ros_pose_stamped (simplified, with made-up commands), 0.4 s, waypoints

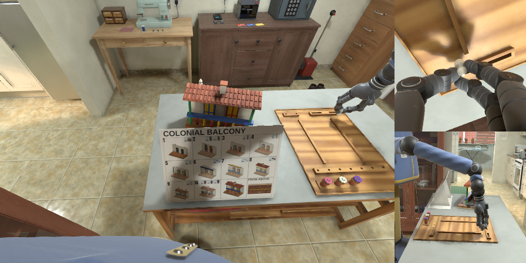R 1055 -419 853, 14 17 -98, -2 99 17, 0, tips 0 -12 175, 15 14 178, -15 1 174. Base. Camera 131 23 1479, 60 25 -76, 38 -93 -1
pose: {position: {x: 1.0553, y: -0.4195, z: 0.8533}, orientation: {x: -0.003, y: 0.994, z: 0.085, w: 0.072}}
gripper: {position: 0.0000}
thumb: {thumb_x: 0.0000, thumb_y: -0.0118, thumb_z: 0.1751}
index: {index_x: 0.0152, index_y: 0.0140, index_z: 0.1782}
middle: {middle_x: -0.0152, middle_y: 0.0008, middle_z: 0.1742}
base: {forward: 0.0000, left: 0.0000, turn_left: 0.000}

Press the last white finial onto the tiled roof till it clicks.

pose: {position: {x: 1.0210, y: -0.3483, z: 0.9079}, orientation: {x: -0.003, y: 0.994, z: 0.086, w: 0.070}}
thumb: {thumb_x: 0.0000, thumb_y: 0.0043, thumb_z: 0.1682}
index: {index_x: 0.0152, index_y: -0.0060, index_z: 0.1702}
middle: {middle_x: -0.0152, middle_y: -0.0052, middle_z: 0.1711}
